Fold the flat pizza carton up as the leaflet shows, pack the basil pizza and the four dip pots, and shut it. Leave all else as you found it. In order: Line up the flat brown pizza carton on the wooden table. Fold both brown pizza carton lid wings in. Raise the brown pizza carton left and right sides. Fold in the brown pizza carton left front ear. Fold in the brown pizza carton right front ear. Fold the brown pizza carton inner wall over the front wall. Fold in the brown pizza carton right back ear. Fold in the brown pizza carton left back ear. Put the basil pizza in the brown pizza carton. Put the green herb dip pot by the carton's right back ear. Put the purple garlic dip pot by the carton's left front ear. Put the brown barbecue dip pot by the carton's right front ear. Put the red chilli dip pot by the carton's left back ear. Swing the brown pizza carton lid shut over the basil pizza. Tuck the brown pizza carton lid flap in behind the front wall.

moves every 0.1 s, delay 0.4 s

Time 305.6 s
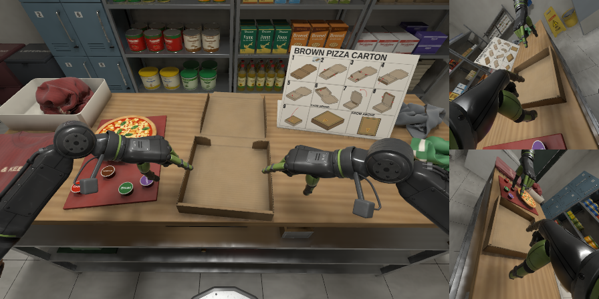C549 R538613322482597517412476540072t515488623i515605624m506544574r490540566l479539560e620590254 L462614328521597514406524477051t519493625i522397625m507456574r490459566l479461560e388601263 E500549

B504557498
Li500501500 B505557498
Li500501500 B505553498
R503500499500500500500 Li500502500 B504546498
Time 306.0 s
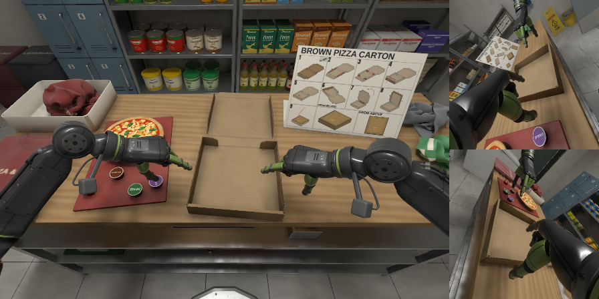C549 R537614322481597517412476540072t515488623i515605624m506544574r490540566l479539560e615591255 L461614328521597514406523477050t519493625i522399626m507456574r490459566l479461560e383600263 E500549

B502535498
Li500503500 B502523499
Li500503500
Li500503500
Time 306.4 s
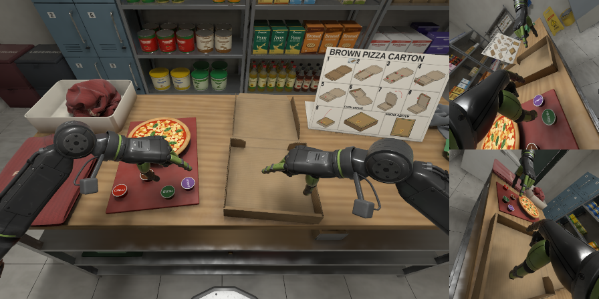C549 R539613322482597517411477540072t515488623i515605624m506544574r490540566l479539560e620590254 L463614328521597514406524477048t519493625i522402626m507456574r490459566l479461560e387601264 E500549

Li500504500
Li500504500
Li500504500
Li500503500
